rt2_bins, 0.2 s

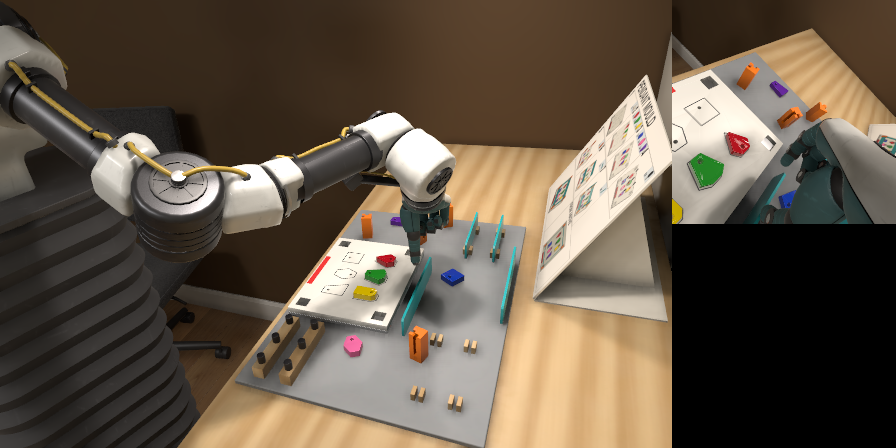R 426 -527 87, -1 0 -100, 85 53 -1, 29, tips 15 17 124, 15 77 125, 6 44 74, -10 40 66, -21 39 60. Base. Camera -175 -955 559, 61 62 -49, 67 -74 -10

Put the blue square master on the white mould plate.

0 142 113 127 127 129 59 178 128 128 128 128 128 128 128 128 128 128 128 128 128 128 128 128 128 128
